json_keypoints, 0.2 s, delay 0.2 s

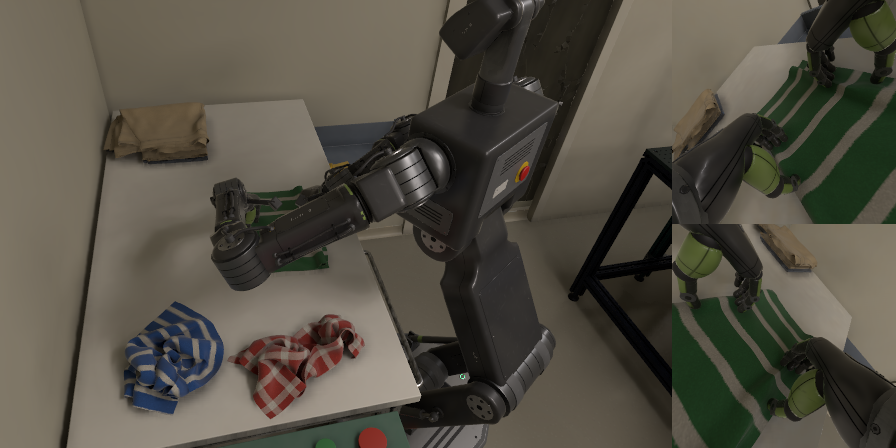R 381 105 819, 2 0 -100, 97 -22 2, 54, tips 15 12 124, 21 81 126, 4 81 125, -13 82 122, -27 84 109. L 471 240 818, 1 -1 -100, -61 80 -1, 53, tips 15 -13 124, 21 -81 125, 4 -81 125, -12 -81 122, -28 -84 109. Base. Camera -362 866 1759, 49 -57 -66, -72 -69 6
{"right": {"points": [378.8, 105.0, 939.4, 345.3, 112.8, 818.7, 417.2, 96.4, 820.2], "thumb": [15.0, 12.4, 124.5], "index": [20.8, 81.1, 125.5], "middle": [4.2, 81.1, 125.4], "ring": [-12.5, 82.0, 121.8], "little": [-27.3, 83.7, 109.1]}, "left": {"points": [469.1, 240.3, 938.0, 448.6, 268.8, 817.6, 493.0, 210.6, 818.5], "thumb": [14.5, -12.8, 124.1], "index": [20.8, -81.1, 125.2], "middle": [3.9, -81.0, 125.1], "ring": [-12.4, -81.5, 121.5], "little": [-27.7, -83.9, 109.1]}, "base": [0.0, 0.0, 0.000]}

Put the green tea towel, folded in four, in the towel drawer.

{"right": {"points": [379.0, 105.4, 934.7, 345.1, 113.3, 814.0, 417.6, 96.7, 815.5], "thumb": [15.1, 12.1, 124.5], "index": [20.8, 80.6, 125.7], "ring": [-12.5, 81.8, 121.8], "little": [-27.3, 83.4, 109.4]}, "left": {"points": [468.3, 240.2, 931.5, 447.8, 268.7, 811.0, 492.2, 210.4, 812.0], "index": [20.8, -81.2, 125.2], "middle": [3.9, -80.9, 124.8], "ring": [-12.5, -81.3, 121.5], "little": [-27.8, -84.1, 109.6]}, "base": [0.1, 0.1, 0.000]}
